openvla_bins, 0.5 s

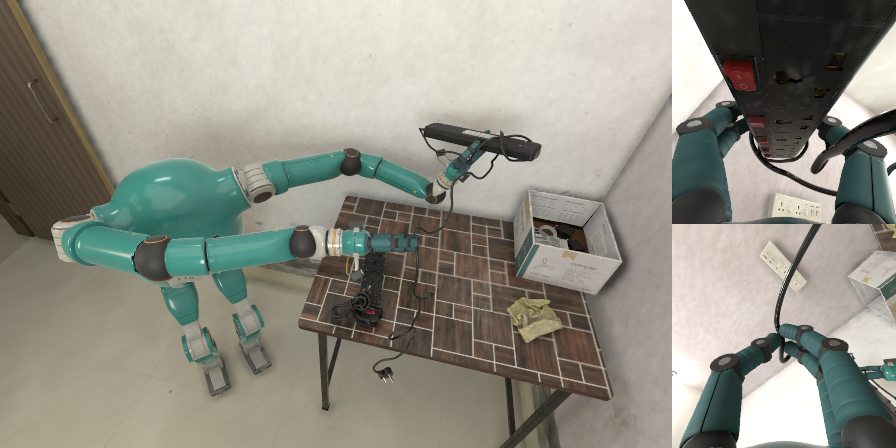R 160 41 779, 99 0 -12, 12 4 99, 0, tips 0 -11 146, 12 3 146, -12 6 148. L 405 -229 1016, 36 -55 -75, -69 39 -61, 62, tips 0 38 145, 12 -40 146, -12 -41 147. Camera 972, 0 -73 -68

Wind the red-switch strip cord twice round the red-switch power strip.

127 123 123 121 131 128 0 128 128 128 128 128 128 128 128 128 123 134 136 140 127 116 94 128 128 128 128 128 128 128 128 128
